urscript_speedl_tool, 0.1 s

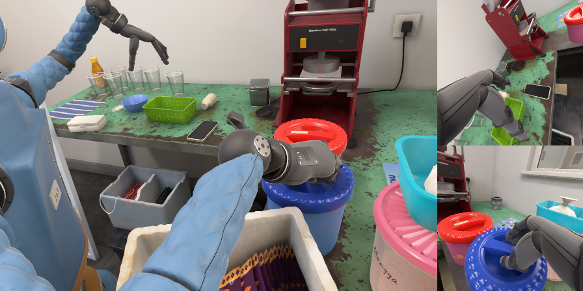R 135 355 462, 13 85 51, 97 -21 10, 37, tips 17 20 124, 26 74 125, 6 73 124, -13 40 66. L -265 248 997, 0 100 0, -91 0 -41, 96, tips 17 13 122, 29 -106 123, 6 -107 125, -18 -107 121. Camera 531, -5 51 86, 99 11 0

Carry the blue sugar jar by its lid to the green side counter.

speedl(in_tool([-0.006, -0.006, 0.004, 0.22, -0.50, 0.01]), a=5) # right
rq_move(159) # right
set_thumb([0.000, 0.000, 0.000]) # right
set_index([0.000, 0.000, 0.000]) # right
set_middle([0.000, 0.000, 0.000]) # right
set_ring([0.000, 0.000, 0.000]) # right
speedl(in_tool([0.000, 0.000, 0.000, 0.00, 0.00, 0.00]), a=5) # left
rq_move(0) # left
set_thumb([0.000, 0.000, 0.000]) # left
set_index([0.000, 0.000, 0.000]) # left
set_middle([0.000, 0.000, 0.000]) # left
set_ring([0.000, 0.000, 0.000]) # left
